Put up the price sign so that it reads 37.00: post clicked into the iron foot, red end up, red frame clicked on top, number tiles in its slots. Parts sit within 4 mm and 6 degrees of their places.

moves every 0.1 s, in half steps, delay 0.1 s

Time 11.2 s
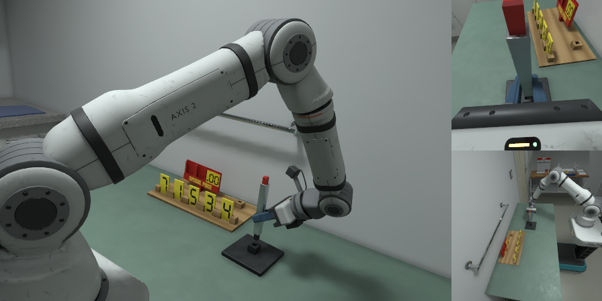C517 R531605441436557552562499578017e520496383

R499520497
R500518500
R500516500
R498510499
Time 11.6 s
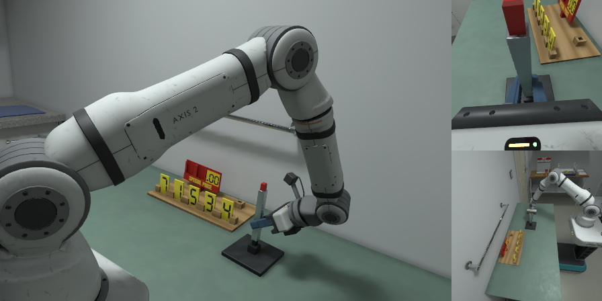C517 R530609440436557552563499578017e521498383

R500504500
R500500500499500502500
hold
hold
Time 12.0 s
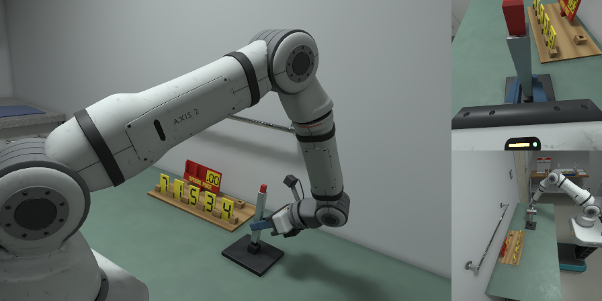C517 R530610440436557552563500578017e522499384

R498508499
R498516499
R500518500
R500516500
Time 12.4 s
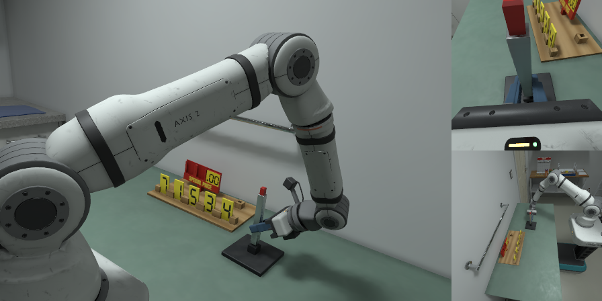C517 R530612440436557552563500578017e522501384

R500514500
R498520499
hold
R498520499
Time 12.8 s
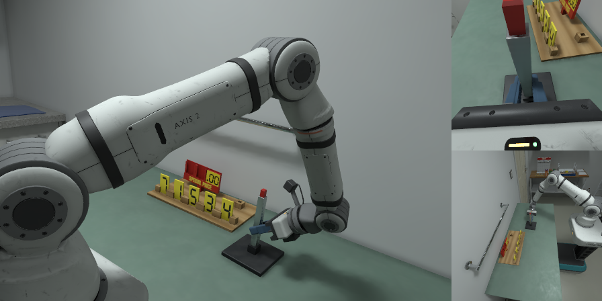C517 R530613440436556552563500578017e523502384

hold
hold
R500508500
R500496500498500499500
R500494500
